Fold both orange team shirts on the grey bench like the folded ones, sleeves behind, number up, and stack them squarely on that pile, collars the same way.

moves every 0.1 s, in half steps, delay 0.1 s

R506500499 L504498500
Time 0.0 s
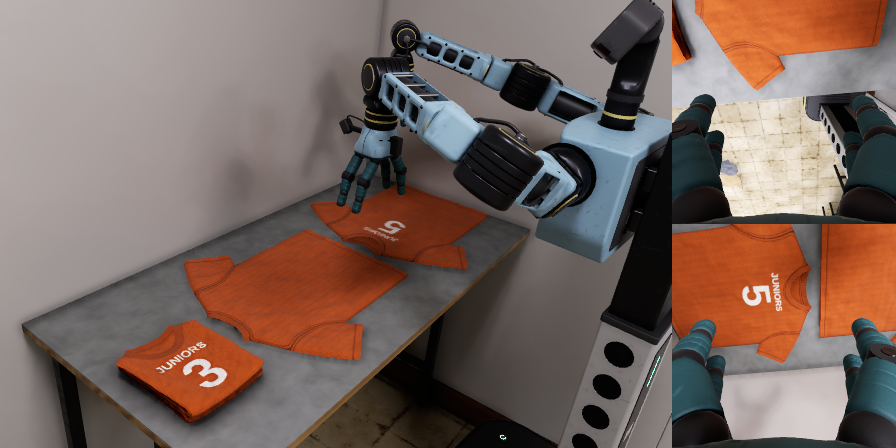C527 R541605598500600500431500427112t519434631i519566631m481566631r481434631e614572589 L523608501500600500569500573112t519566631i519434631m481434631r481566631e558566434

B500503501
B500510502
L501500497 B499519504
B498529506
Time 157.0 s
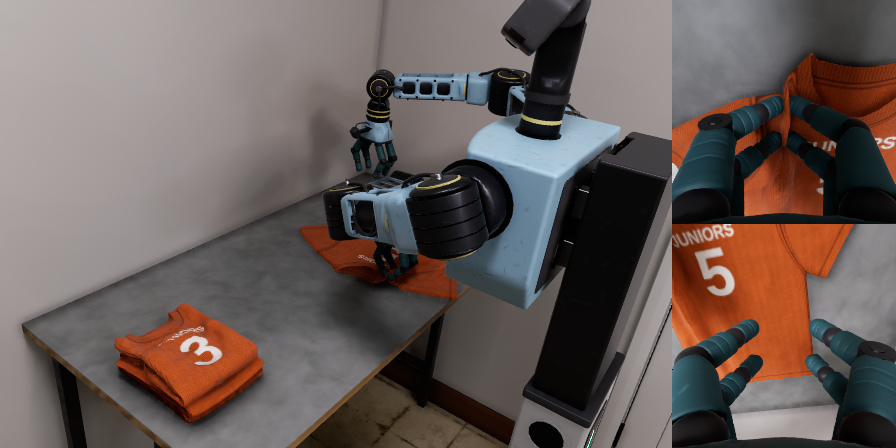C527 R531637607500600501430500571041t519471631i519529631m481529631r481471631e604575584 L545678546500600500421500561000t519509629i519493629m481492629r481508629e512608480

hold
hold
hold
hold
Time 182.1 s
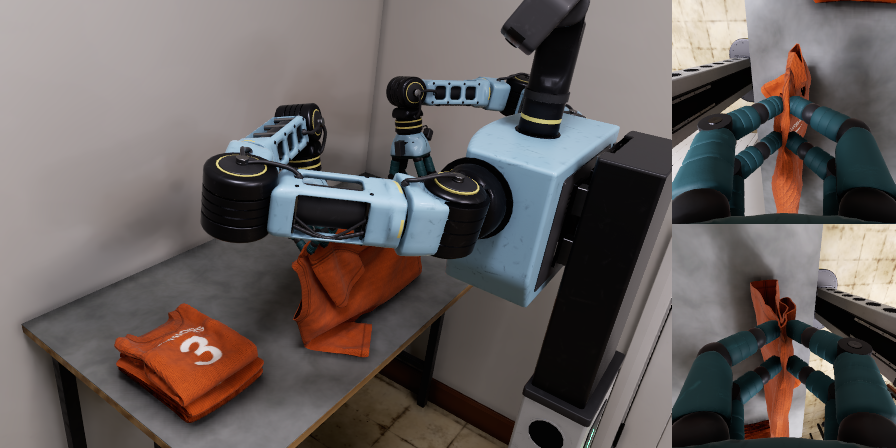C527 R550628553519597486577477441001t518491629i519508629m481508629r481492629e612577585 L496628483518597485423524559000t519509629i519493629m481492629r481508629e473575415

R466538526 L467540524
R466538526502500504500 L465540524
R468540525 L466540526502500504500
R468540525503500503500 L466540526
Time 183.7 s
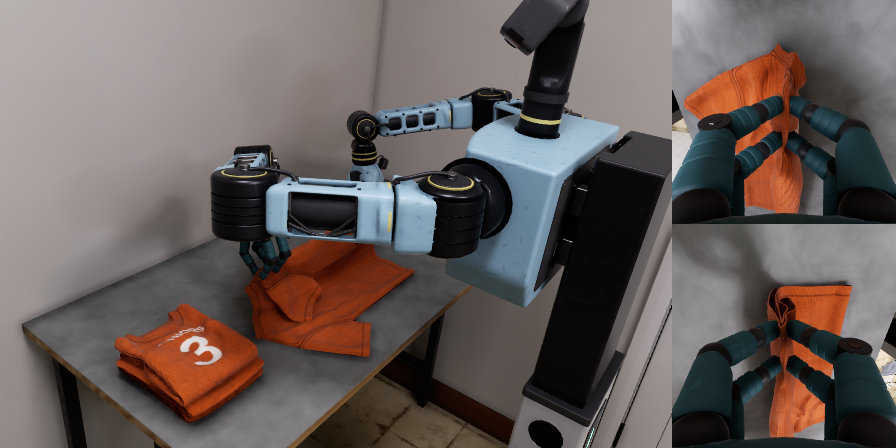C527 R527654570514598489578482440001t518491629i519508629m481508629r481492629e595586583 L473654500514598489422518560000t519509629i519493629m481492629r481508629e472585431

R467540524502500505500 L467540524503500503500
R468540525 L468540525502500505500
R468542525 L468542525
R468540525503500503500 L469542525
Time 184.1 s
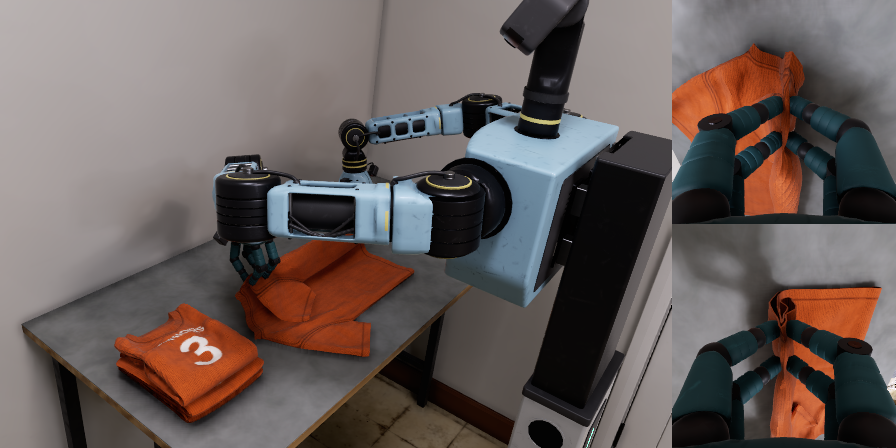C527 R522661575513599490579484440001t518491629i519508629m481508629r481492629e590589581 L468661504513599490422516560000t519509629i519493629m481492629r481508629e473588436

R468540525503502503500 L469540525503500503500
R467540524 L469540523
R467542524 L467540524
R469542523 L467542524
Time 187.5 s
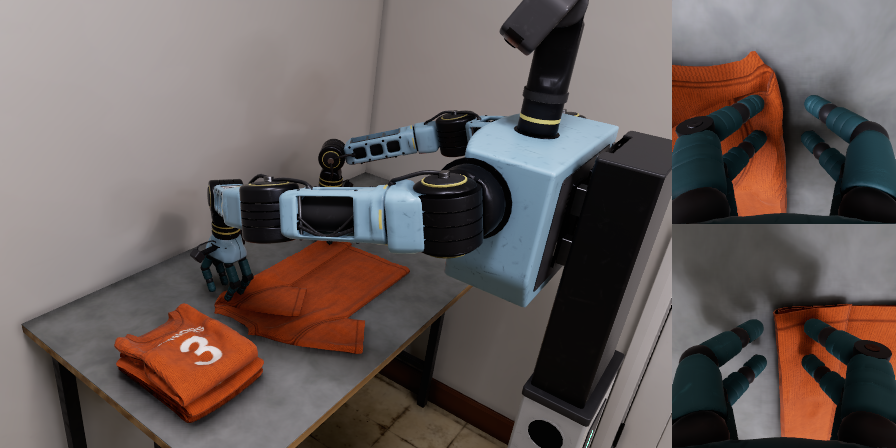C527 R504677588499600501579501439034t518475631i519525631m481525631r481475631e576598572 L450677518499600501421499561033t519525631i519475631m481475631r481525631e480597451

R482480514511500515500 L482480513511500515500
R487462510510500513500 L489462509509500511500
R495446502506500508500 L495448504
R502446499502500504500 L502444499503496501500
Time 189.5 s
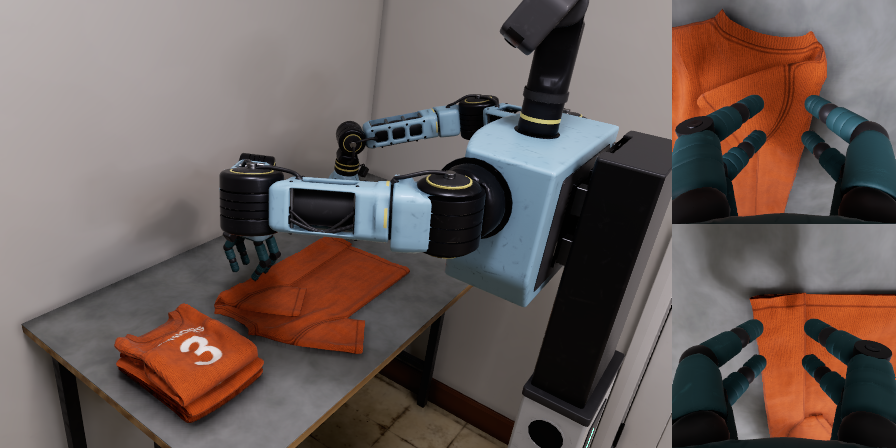C527 R512663582496600504579505439034t518475631i519525631m481525631r481475631e589590580 L464661514496600502412495547034t519525631i519475631m481475631r481525631e474587439

R549494463496500495500 L575492467498486495500
R548496465496500495500 L571494468497486493500
R545498464 L567498468498486495500
R544500465 L564500467498486496500
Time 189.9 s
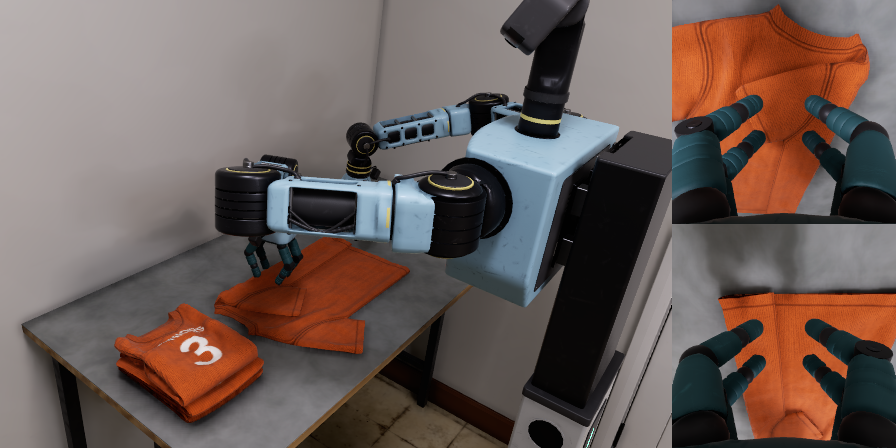C527 R520662576498600501579502439035t518475631i519526631m481526631r481474631e595589582 L477660509498600501408498540034t519525631i519474631m481475631r481526631e473585435

R542502466e525494506 L561502466499488498500
R543502468499500498500 L561504466499488498500
R544504467 L562506463499486498500
R544508467 L562508463499486498500
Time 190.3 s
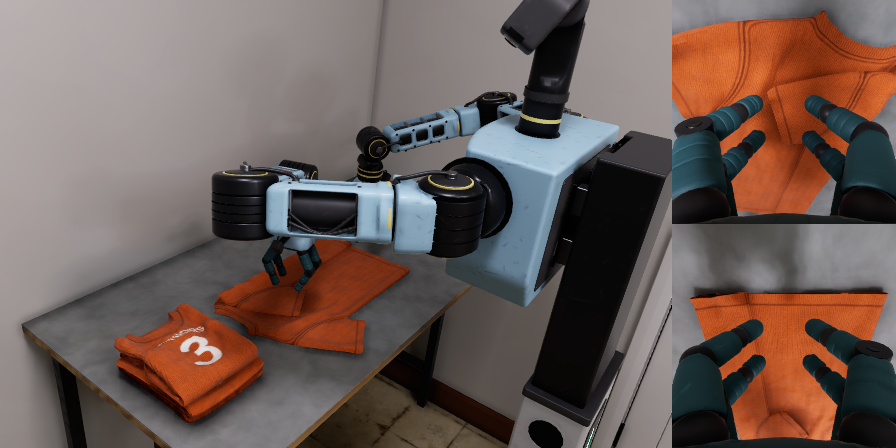C527 R527662571499600501579501439035t518475631i519526631m481526631r481474631e600588584 L487660504499600500406499533034t519525631i519474631m481474631r481526631e473585431

R544510467 L562510462499486498500
R544512467 L562512462500486500500
R544512467 L560514462500486500500
R542514466 L560516462500486500500
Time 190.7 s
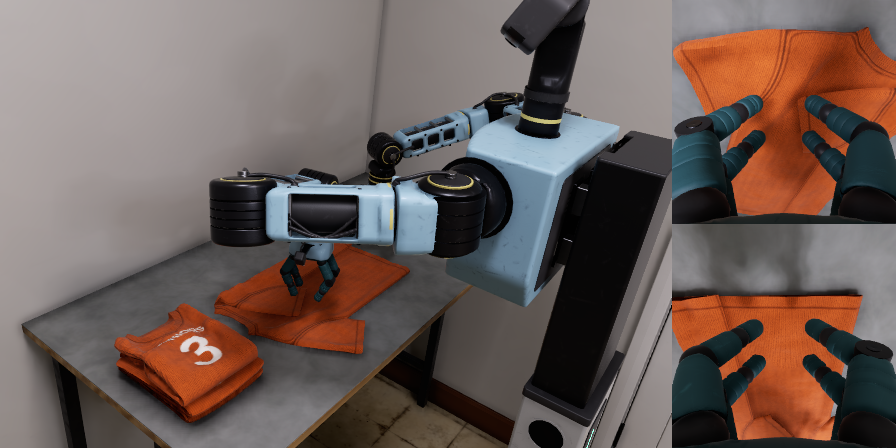C527 R534664566499600501579501439035t518475631i519526631m481526631r481474631e605588584 L497662498499600500403499525034t519525631i519474631m481474631r481526631e472586428

R541514469 L557518466499486498500
R539516469 L555520467499488498500
R537518470 L553522467499488498500
R535520471 L551524471500488500500
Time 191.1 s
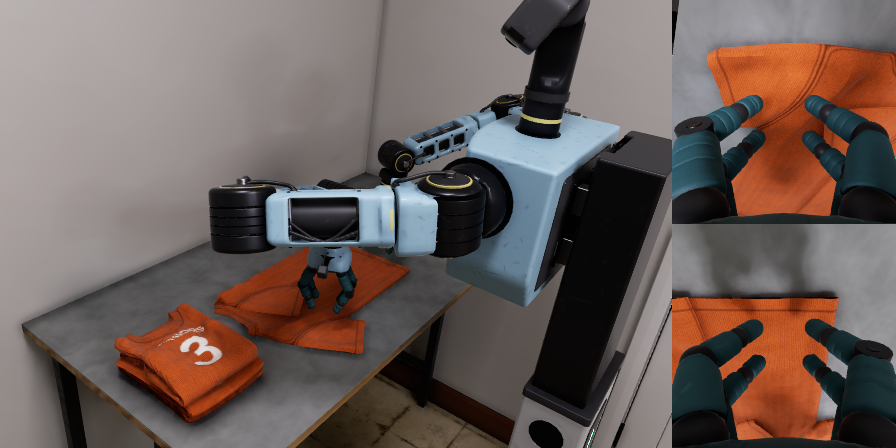C527 R540667561499600501579501439035t518475631i519526631m481526631r481474631e609589585 L506665492500600500402500518034t519525631i519474631m481474631r481526631e472588427

R532522475 L548528474500488500500e501512508
R531526477 L543530479500490500500e503516512
R526530480 L538536483
R520532482 L534538487500496500500
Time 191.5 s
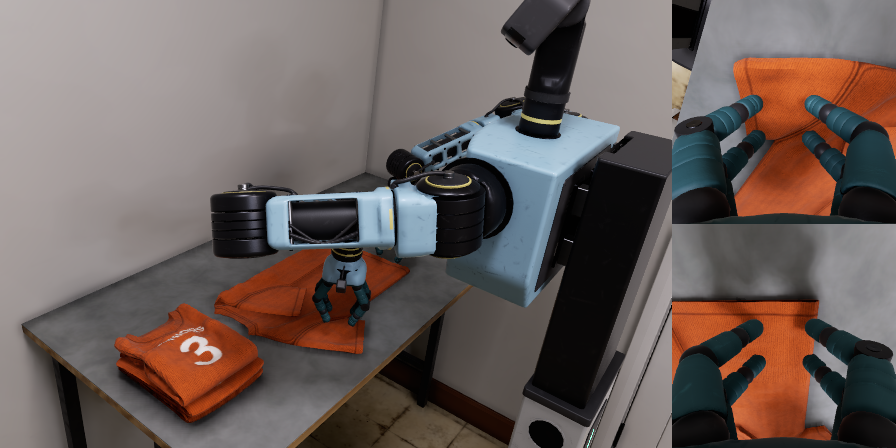C527 R545671557500600501579501439035t518475631i519526631m481526631r481474631e612591585 L513669489499600500401499512034t519525631i519474631m481474631r481526631e473591428

R516530486 L526536489
R513524490 L518528492500498500500
R508514494 L511518495
hold
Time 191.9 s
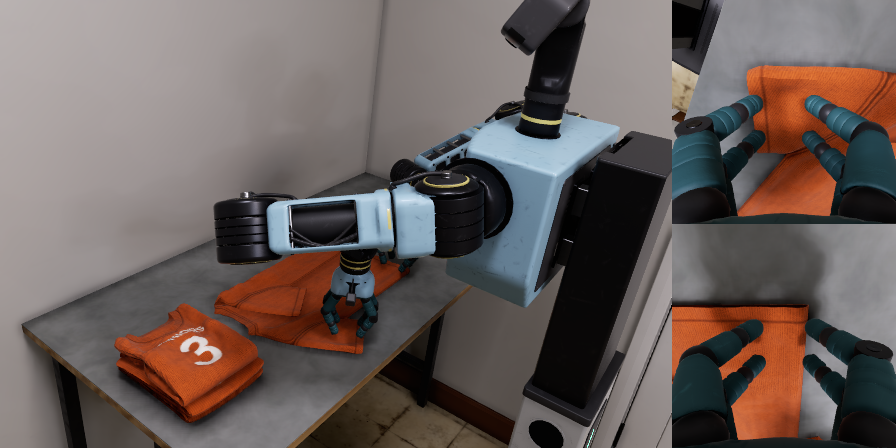C527 R548675555500600501579501439035t518475631i519526631m481526631r481474631e613593584 L517675487499600500401500510034t519525631i519474631m481474631r481526631e474595430

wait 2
L501500497
hold
R501500497 L501500497
R500504500 L499504498
R498508501e489496500 L497508499
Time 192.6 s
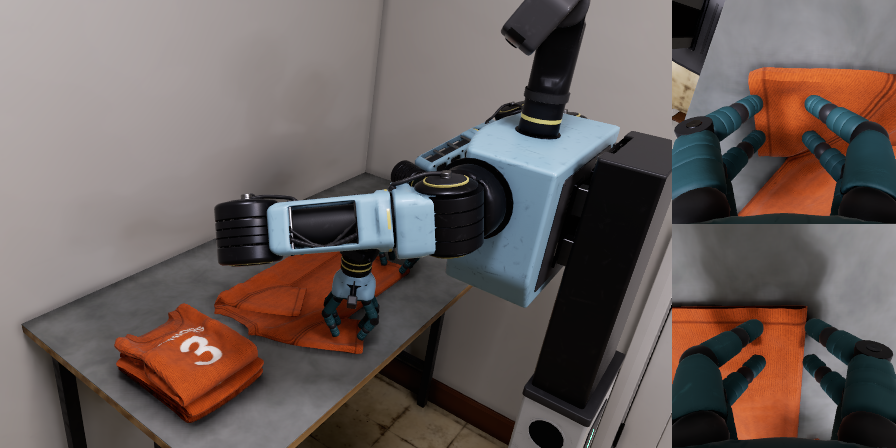C527 R548676555500600501579501439035t518475631i519526631m481526631r481474631e613593584 L517676487499600500401500510034t519525631i519474631m481474631r481526631e474595430

R495510502e489498500 L496510500
R495512502 L496512500
R495512502 L495512498
R495512502 L495512498
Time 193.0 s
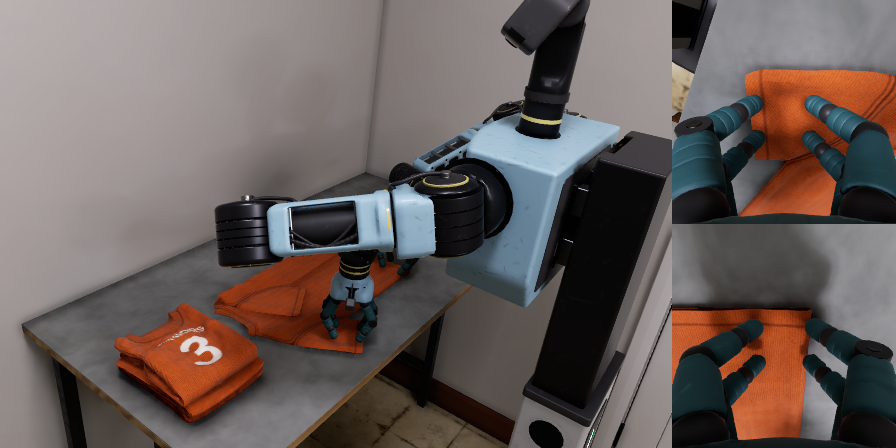C527 R547678556500600501579501439035t518475631i519526631m481526631r481474631e612593584 L516678487500600499401500510034t519525631i519474631m481474631r481526631e474596430

L497508499
hold
hold
hold
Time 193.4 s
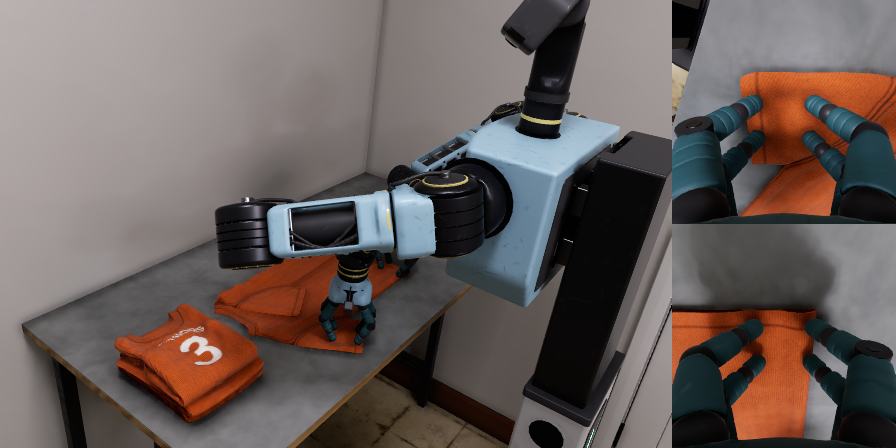C527 R546679556500600501579501439035t518475631i519526631m481526631r481474631e611593584 L516679487500600500401500510034t519525631i519474631m481474631r481526631e474597430

hold
R502500499 L501500497
R502502499 L501502497
R502504499 L501504497
R502504499
R501504497 L502504499
R501504497 L502504499
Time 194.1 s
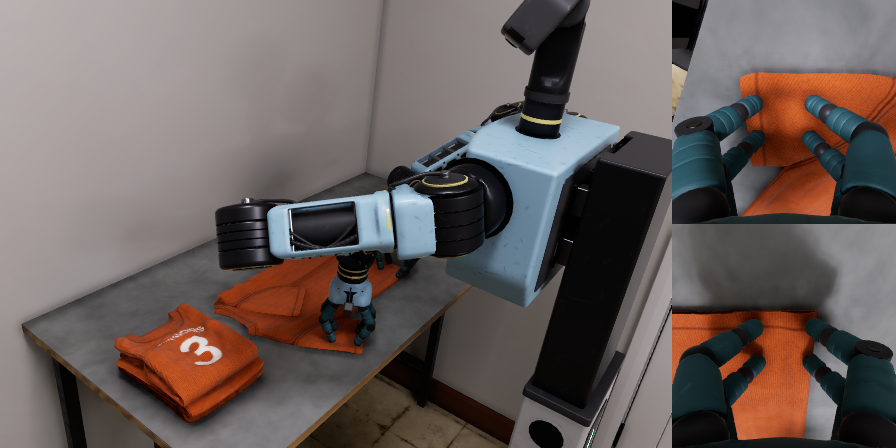C527 R546680556500600501579501439035t518475631i519526631m481526631r481474631e611594584 L516680487499600500401500510034t519525631i519474631m481474631r481526631e474597430

R501504497 L501506497
R500504500
R500504500 L499504498
R500504500 L499504498
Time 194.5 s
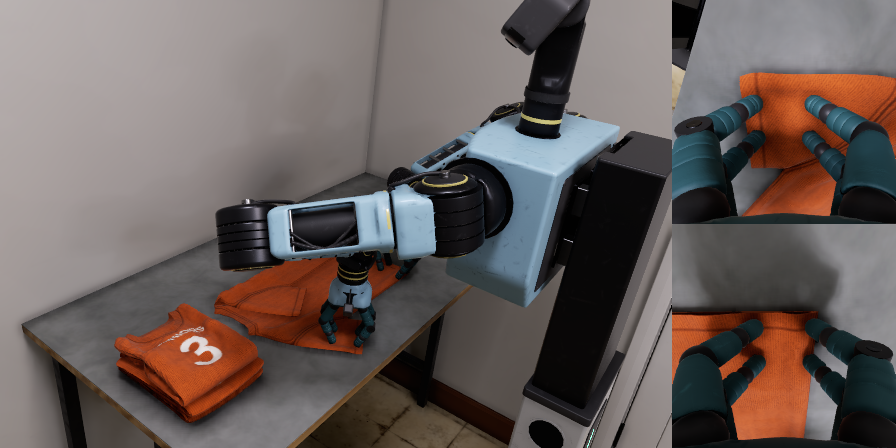C527 R546681556500600501579501439035t518475631i519526631m481526631r481474631e610594584 L516680487499600500401499510034t519525631i519474631m481474631r481526631e474597430

R500504500 L499506498
R498502501t500501500i500498500m500499500r500501500 L497506499t500499500i500501500m500502500r500499500
R496502502t500505498i500492498m500493498r500507498 L496504500t500495498i500507498m500508498r500493498
R495502502t500510497i500485496m500485496r500514496 Lt500490497i500514496m500515496r500485496
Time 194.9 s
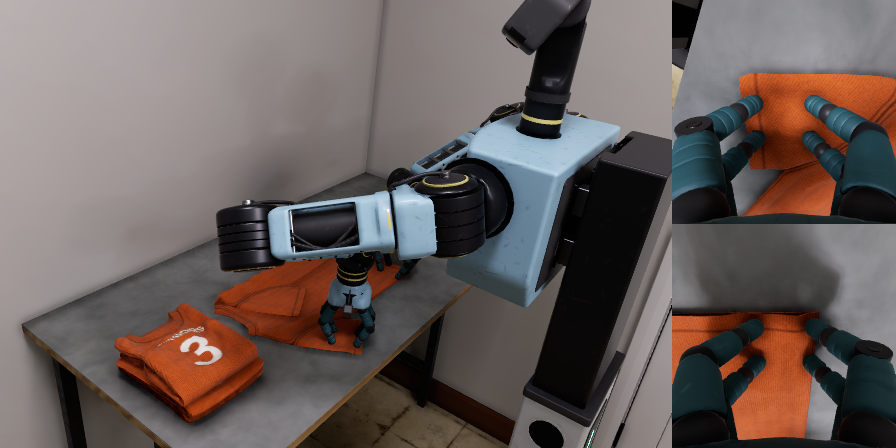C527 R546681556500600501579501439034t518476631i519525631m481526631r481475631e610594584 L516681487500600500401500510034t519525631i519474631m481475631r481525631e474598430

R495502502t500517494i500475490m500475491r500524491 L494502501t500484494i500525491m500525490r500475491
R496500502t500521491i500469484m500469485r500531485 L495502498t500478491i500532485m500532484r500468484
R496500502t500518492i500474486m500474486r500526486 L495500498t500481492i500527486m500527486r500473486
R496500502t500511496i500485493m500483492r500517492 L495500498t500488496i500515493m500519491r500482491
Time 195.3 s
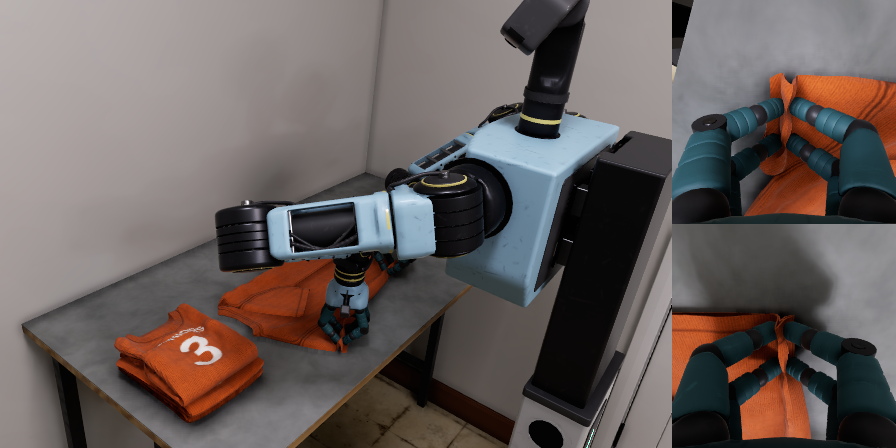C527 R545681557500600501579501439000t518490626i519506625m481508626r481492626e610595584 L514681487500600500401500510000t519510626i519494625m481492626r481508626e474598429

R496502502t500509498i500487495m500486494r500515494 L496502500t500490497i500513494m500516493r500484493
R497502503t500512496i500484492m500482492r500518492 L494502501t500488496i500517492m500519490r500481490
R495504504t500515494i500480489m500478488r500522488 L494504501t500488495m500520490r500480490
Rt500518491i500476485m500474484r500525484 Lt500485493i500522488m500524486r500476486
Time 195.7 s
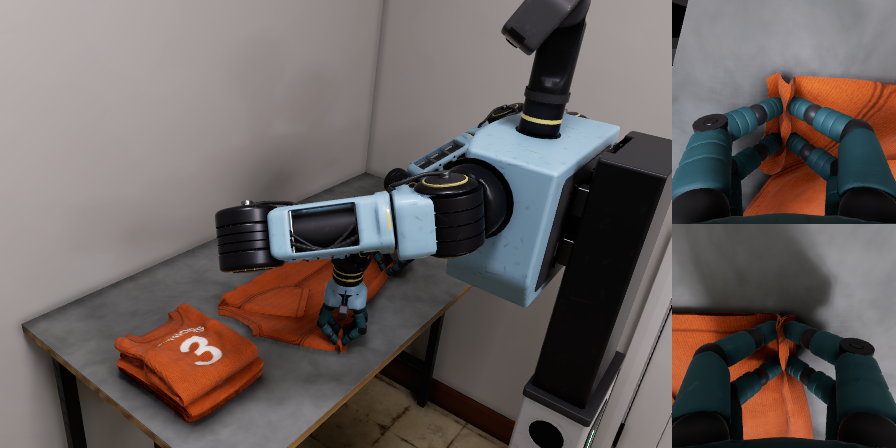C527 R545682558500600501579501439000t518490628i519507627m481508627r481492627e609595584 L514681487500600500401500510000t519510628i519493626m481492627r481508627e474598429

R495502502i500475485r500526484 L495502498t500482491i500525484m500527483r500473483
R495502502t500520489i500472482m500471481r500529481 L493502499t500480489i500527482m500530480r500470480
R495504502t500521488i500470480m500469479r500531479 Lt500478488i500529480m500532478r500468478
R495504504t500522488i500470479m500468478r500531478 L493504499i500530479m500532477r500468477
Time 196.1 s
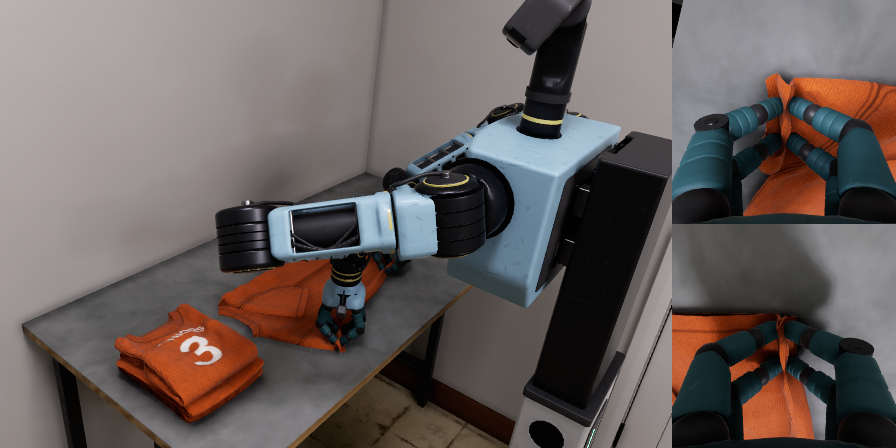C527 R544682558500600501579501439000t518491628i519507627m481508627r481492627e608595584 L513682487500600500401500510000t519510628i519493627m481492628r481508628e474597429

R496502502t500522487i500469478m500468477 L496504500
Lt500478487m500533476
L497502499i500530478
R500504500
hold
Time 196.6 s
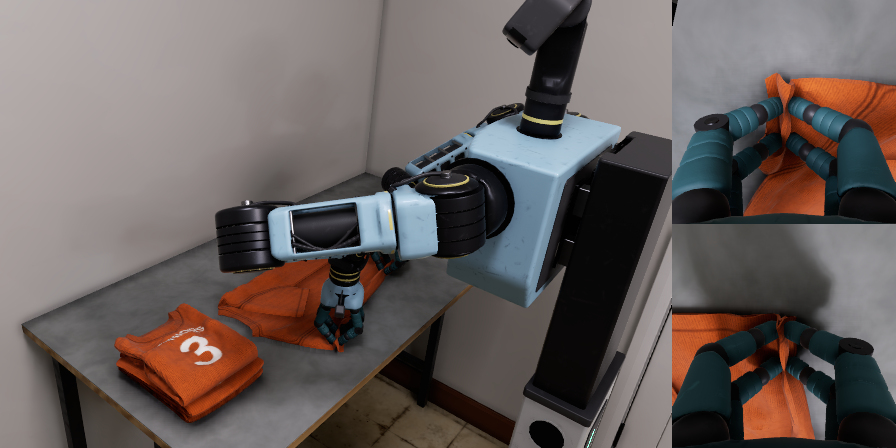C527 R543682559500600501579501439000t518491628i519507627m481508628r481492628e608595584 L512682488500600500401500510000t519509628i519493627m481492628r481508628e474597428

L499504498
hold
hold
R500502500
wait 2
R500500500499500498500 L498496501499502498500
R500494500 L496488502499504498500
R500488500496500495500 L495478502498508496500
R500482500495498494500 L494466505498514496500
